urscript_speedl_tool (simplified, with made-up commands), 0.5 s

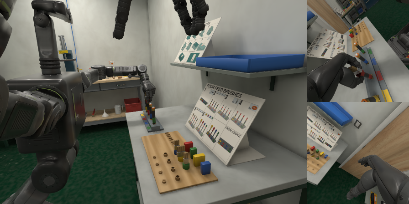R 7 -36 288, 1 100 0, 98 -1 21, 96, tips 15 -12 123, 21 106 124, 4 106 125, -13 107 122, -28 104 102. L -59 314 1137, 0 100 0, -41 0 91, 20, tips 16 -28 124, 25 -64 125, 6 -64 125, -10 -42 56, -22 -42 51. Base. Camera 462, -2 28 96, 100 7 0

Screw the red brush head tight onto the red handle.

right: speedl(in_tool([-0.001, 0.002, 0.001, 0.00, 0.00, 0.00]), a=5)
right: rq_move(0)
right: set_thumb([0.000, 0.000, 0.000])
right: set_index([0.000, 0.000, 0.000])
right: set_middle([0.000, 0.000, 0.000])
right: set_ring([0.000, 0.000, 0.000])
right: set_little([0.000, 0.000, 0.000])
left: speedl(in_tool([-0.002, -0.003, 0.000, 0.02, -0.01, 1.99]), a=5)
left: rq_move(240)
left: set_thumb([0.000, 0.000, 0.000])
left: set_index([0.000, 0.000, 0.000])
left: set_middle([0.000, 0.000, 0.000])
left: set_ring([0.000, 0.000, 0.000])
left: set_little([0.000, 0.000, 0.000])
set_base([0.000, 0.000, 0.000])
